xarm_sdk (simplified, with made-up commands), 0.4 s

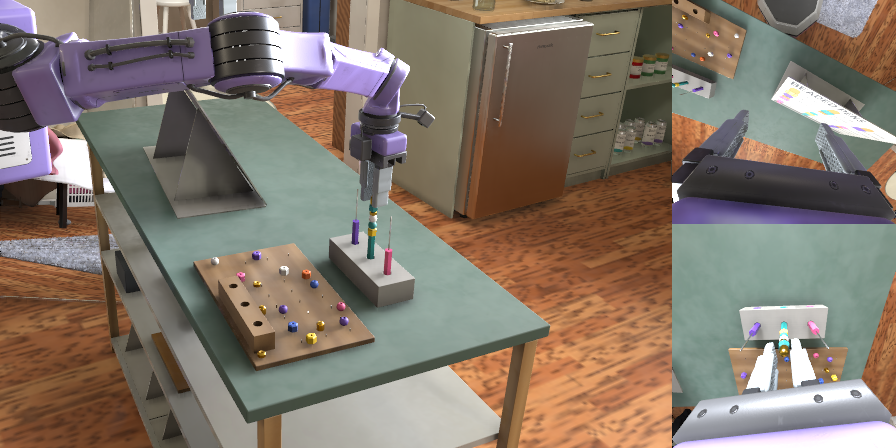R 632 -355 165, 0 0 -100, -8 -100 0, 22. L 562 43 402, 0 0 -100, 0 100 0, 94. Base. Camera -214 -1242 721, 58 68 -45, 77 -64 4
right.set_servo_cartesian([631.5, -355.3, 164.6, 179.9, 0.2, -4.4])
right.set_gripper_position(199)
left.set_servo_cartesian([562.4, 42.7, 402.4, 179.8, 0.2, 179.7])
left.set_gripper_position(850)
base.move(0.0, 0.0, 0.0)

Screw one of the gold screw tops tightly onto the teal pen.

right.set_servo_cartesian([631.2, -355.9, 164.2, 180.0, 0.2, 11.5])
left.set_servo_cartesian([561.9, 43.0, 402.0, 179.7, 0.1, 179.7])
base.move(0.1, 0.2, 0.0)
